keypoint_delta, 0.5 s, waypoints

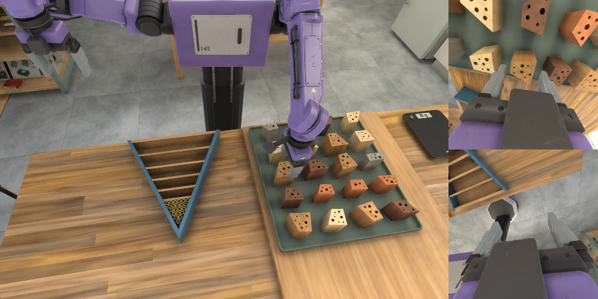R -422 436 552, 0 100 0, -100 0 0, 94. L 196 660 395, 0 100 0, 16 0 -99, 66. Base. Camera 787, 0 83 56, 100 0 0

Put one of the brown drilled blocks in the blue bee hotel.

R500500500500500500500500500 L499531501
